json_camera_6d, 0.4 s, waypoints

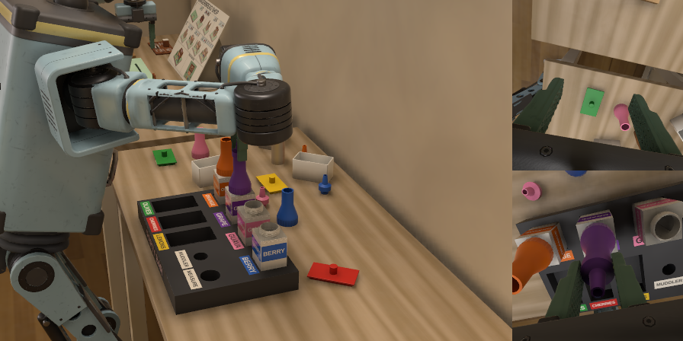R -37 -41 1530, 1 90 43, 32 40 -86, 31. L -344 -367 2020, 0 90 43, 95 -14 29, 71. Base. Camera 829, -1 -90 -43
{"right": {"position": [-0.037, -0.041, 1.530], "rotation": [0.946, -0.144, 0.291, 0.324, 0.403, -0.856], "gripper": 0.031}, "left": {"position": [-0.344, -0.367, 2.020], "rotation": [-0.319, -0.408, 0.856, 0.948, -0.138, 0.287], "gripper": 0.071}, "base": [0.000, 0.000, 0.000]}

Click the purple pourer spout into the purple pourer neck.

{"right": {"position": [-0.037, -0.031, 1.535], "rotation": [0.946, -0.144, 0.291, 0.324, 0.404, -0.855], "gripper": 0.023}, "left": {"position": [-0.344, -0.367, 2.020], "rotation": [-0.319, -0.408, 0.856, 0.948, -0.139, 0.287], "gripper": 0.071}, "base": [0.000, 0.000, 0.000]}
